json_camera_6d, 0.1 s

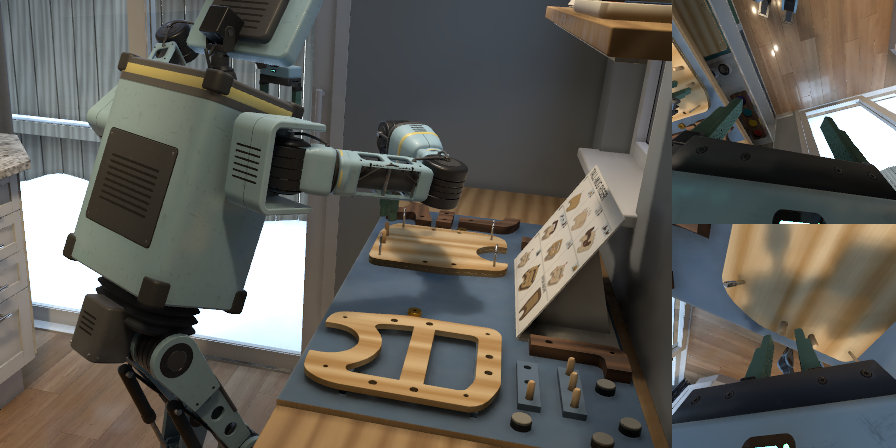R 134 -26 1771, -6 94 33, 45 32 -83, 31. L -150 -299 1827, -5 94 33, -73 -26 63, 110. Base. Camera 638, 5 -94 -33
{"right": {"position": [0.134, -0.026, 1.771], "rotation": [0.891, -0.101, 0.443, 0.450, 0.319, -0.834], "gripper": 0.031}, "left": {"position": [-0.150, -0.299, 1.827], "rotation": [-0.683, 0.206, -0.701, -0.729, -0.261, 0.633], "gripper": 0.110}, "base": [0.000, 0.000, 0.000]}

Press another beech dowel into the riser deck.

{"right": {"position": [0.133, -0.011, 1.776], "rotation": [0.948, -0.054, 0.314, 0.314, 0.331, -0.890], "gripper": 0.031}, "left": {"position": [-0.149, -0.298, 1.827], "rotation": [-0.683, 0.205, -0.701, -0.729, -0.261, 0.633], "gripper": 0.110}, "base": [0.000, 0.000, 0.000]}
